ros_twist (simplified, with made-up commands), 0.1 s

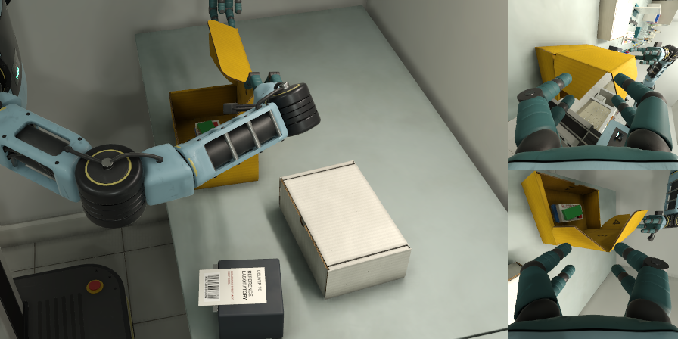R 552 -159 238, -4 83 -56, 13 56 82, 58, tips 19 -37 131, 19 37 131, -19 37 131, -19 -37 131. L 564 174 239, -10 -82 -56, 9 -56 82, 58, tips 19 37 131, 19 -37 131, -19 -37 131, -19 37 131. Base. Camera 301 -1129 1003, 18 71 -68, 97 -25 -1

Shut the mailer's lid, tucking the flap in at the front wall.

right_twist: {linear: {x: -0.005, y: 0.003, z: 0.005}, angular: {x: 0.00, y: 0.00, z: 0.00}}
right_gripper: {position: 0.058}
right_thumb: {thumb_x: 0.000, thumb_y: 0.000, thumb_z: 0.000}
right_index: {index_x: 0.000, index_y: 0.000, index_z: 0.000}
right_middle: {middle_x: 0.000, middle_y: 0.000, middle_z: 0.000}
right_ring: {ring_x: 0.000, ring_y: 0.000, ring_z: 0.000}
left_twist: {linear: {x: -0.008, y: -0.004, z: 0.003}, angular: {x: 0.00, y: 0.00, z: 0.00}}
left_gripper: {position: 0.058}
left_thumb: {thumb_x: 0.000, thumb_y: 0.000, thumb_z: 0.000}
left_index: {index_x: 0.000, index_y: 0.000, index_z: 0.000}
left_middle: {middle_x: 0.000, middle_y: 0.000, middle_z: 0.000}
left_ring: {ring_x: 0.000, ring_y: 0.000, ring_z: 0.000}
cmd_vel: {linear: {x: 0.000, y: 0.000}, angular: {z: 0.00}}
